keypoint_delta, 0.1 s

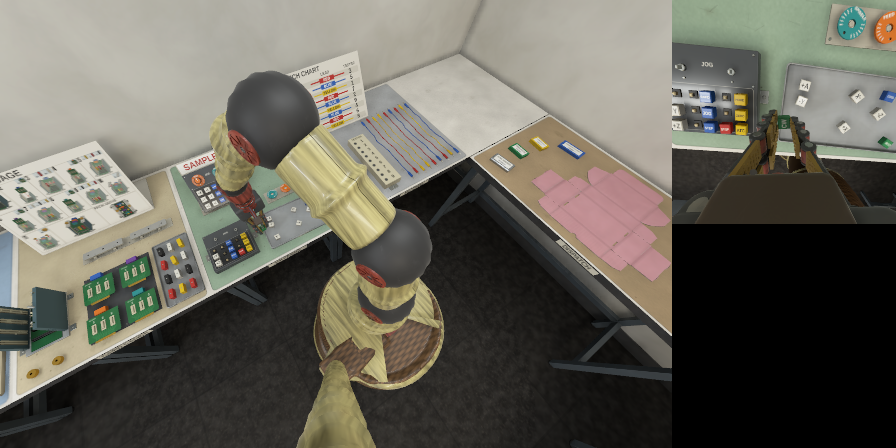R -281 799 398, 1 100 1, 78 -1 62, 19. Camera 885, 0 89 45, 100 0 0

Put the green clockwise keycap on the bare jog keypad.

R480500494497499512499499485
